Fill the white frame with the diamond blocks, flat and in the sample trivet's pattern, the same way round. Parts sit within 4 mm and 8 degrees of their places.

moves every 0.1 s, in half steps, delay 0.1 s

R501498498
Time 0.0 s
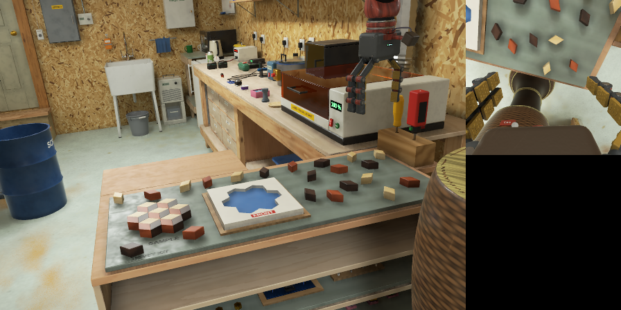C521 R581569484500600500583500555132e599422415

B502504500
B506513500
B511526500
B516537500
B521546499
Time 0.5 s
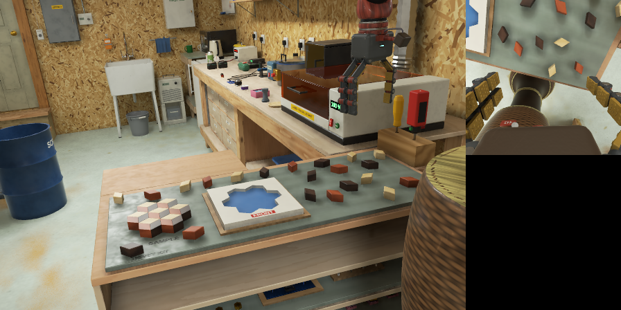C521 R574569483499600499583501555132e592422415

B523552499
B524555500
B524553500
B522548500
B517540500
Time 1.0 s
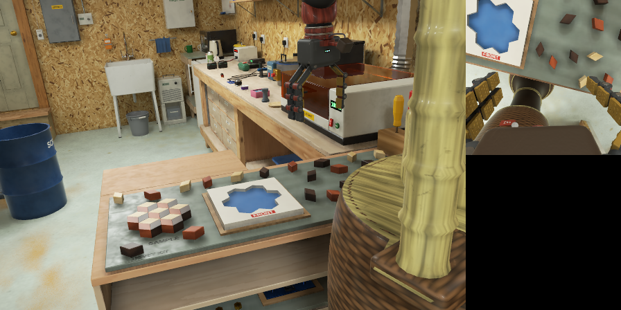C521 R542569478500600499584500555132e563422410

B513530500
B508517500
R507496500
hold
hold
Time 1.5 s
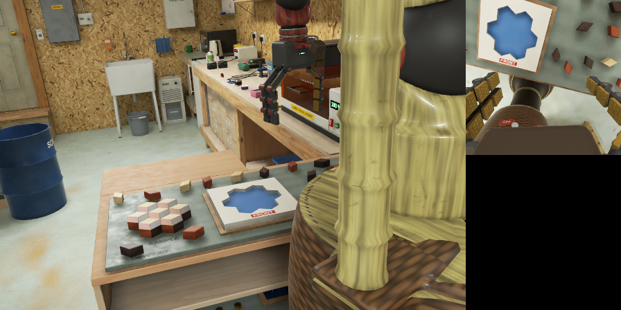C521 R531569476500600500584500555132e548422407

hold
hold
hold
hold
hold
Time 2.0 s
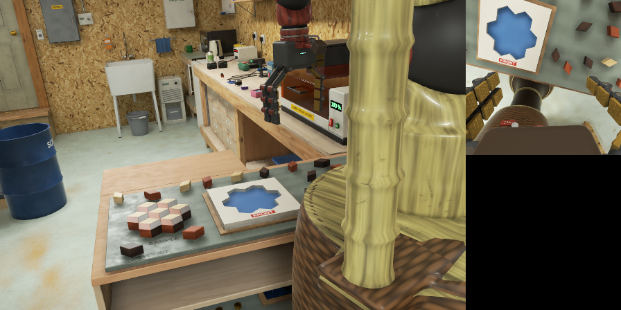C521 R531569476500600499584500555132e548422407

hold
R507506497500504500460
R513516499500508500460
R522532500500512500460
R529546501500514500500
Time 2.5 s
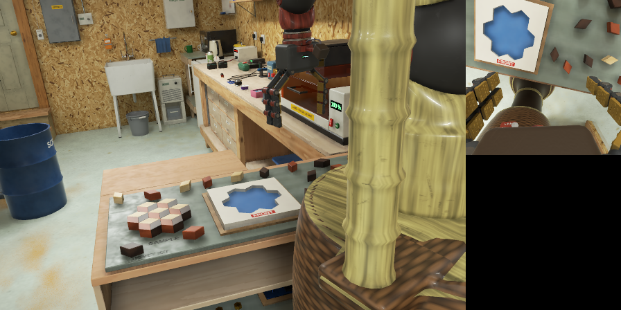C521 R533571476500600499586500552132e548423408

R539562500502516501460
R546572500502516501460
R549576500501514498460
R549576500501514498460
R548578501503516499460
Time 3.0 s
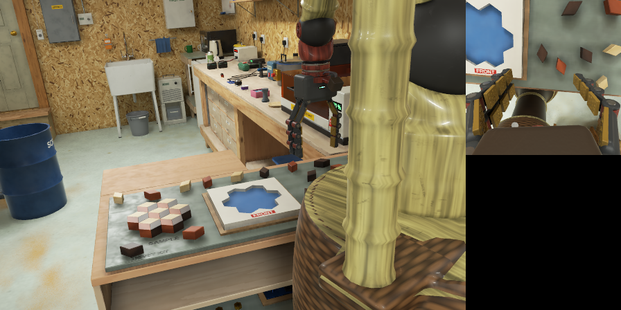C521 R544591477500600499592501539094e551431421

R546578500503516499460
R540572499501514498460
R532558500501514498467
R523540499503512499500
R514522497503508499500
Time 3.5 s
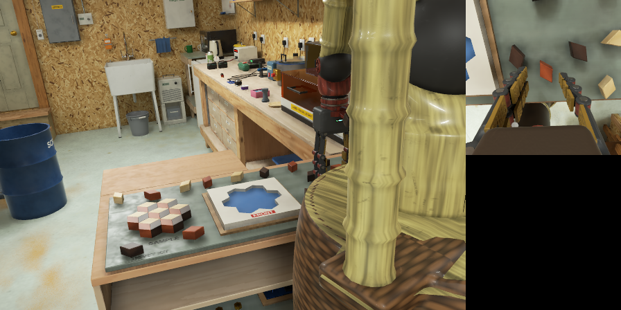C521 R554610477500600499597501525048e556444435

R506508495
R501500496501502498500
hold
hold
hold
